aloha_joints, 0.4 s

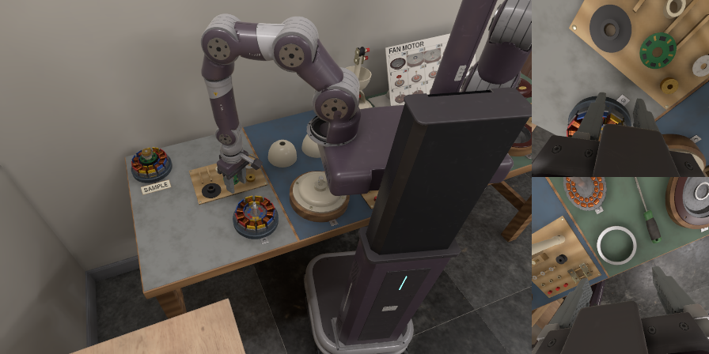R joints 40 -6 44 124 0 18 -40, 233 -332 248, 0 0 -100, 0 -100 0, 94. L joints 73 40 38 105 -1 -3 -28, 142 461 80, 0 0 -100, 71 -70 0, 44. Torso joints 815. Base. Camera -665 403 967, 68 -3 -73, -8 -100 -3
[1.280, 0.703, 0.657, 1.839, -0.009, -0.054, -0.481, 0.47, 0.698, -0.105, 0.771, 2.162, 0.002, 0.316, -0.700, 1.00, 0.815, 0.000, 0.000, 0.000]

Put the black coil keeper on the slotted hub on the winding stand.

[1.232, 0.893, 0.489, 1.546, -0.002, 0.210, -0.439, 0.47, 0.698, -0.105, 0.771, 2.162, 0.001, 0.316, -0.698, 1.00, 0.815, 0.000, 0.000, -0.001]
